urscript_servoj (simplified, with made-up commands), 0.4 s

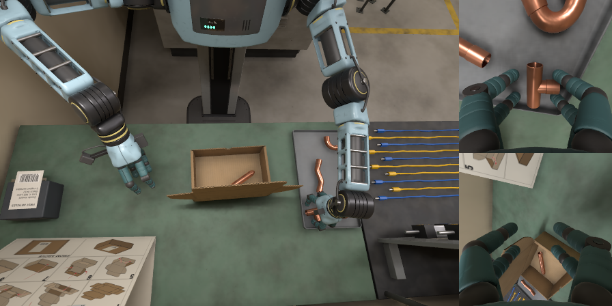R joints 121 66 -122 116 -97 52 31, 536 -231 197, 50 21 -84, -78 -32 -55, 46, tips 19 -31 131, 19 32 131, -19 31 131, -19 -31 131. L joints 69 22 -62 33 -117 83 19, 628 298 20, 1 0 -100, 98 20 1, 43, tips 19 30 131, 19 -29 131, -19 -30 131, -19 30 131. Torso joints 719. Base. Camera 667 -48 795, -31 7 -95, 4 100 6
right: servoj([2.1043, 1.1477, -2.1279, 2.0312, -1.6986, 0.9040, 0.5418])
right: rq_move(149)
right: set_thumb([0.019, -0.031, 0.131])
right: set_index([0.019, 0.032, 0.131])
right: set_middle([-0.019, 0.031, 0.131])
right: set_ring([-0.019, -0.031, 0.131])
left: servoj([1.2097, 0.3757, -1.0871, 0.5683, -2.0400, 1.4520, 0.3350])
left: rq_move(157)
left: set_thumb([0.019, 0.030, 0.131])
left: set_index([0.019, -0.029, 0.131])
left: set_middle([-0.019, -0.030, 0.131])
left: set_ring([-0.019, 0.030, 0.131])
set_torso([0.719])
set_base([0.000, 0.000, 0.0000])

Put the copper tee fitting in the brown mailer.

right: rq_move(148)
left: servoj([1.2079, 0.3833, -1.0864, 0.5817, -2.0393, 1.4562, 0.3395])
left: rq_move(171)
left: set_thumb([0.019, 0.025, 0.131])
left: set_index([0.019, -0.023, 0.131])
left: set_middle([-0.019, -0.024, 0.131])
left: set_ring([-0.019, 0.025, 0.131])
